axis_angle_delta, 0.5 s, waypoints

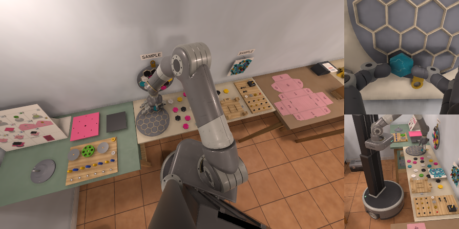R 398 454 38, -3 4 -100, -54 84 6, 36, tips 0 -31 158, 30 116 164, 0 28 160, -30 116 164. Base. Head 19 64. Camera -2 177 878, 41 14 -90, 32 -95 0

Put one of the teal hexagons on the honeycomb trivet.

position: 0.2 -0.3 -1.4; rotation: 0.94 -0.28 0.19 0.1; gripper: 2.1; thumb: 0.0 0.2 -0.1; index: 0.0 0.0 0.0; middle: 0.0 -0.3 -0.1; ring: 0.0 0.0 0.0
base: 0.0 0.0 0.0
head: -0.1 -0.1
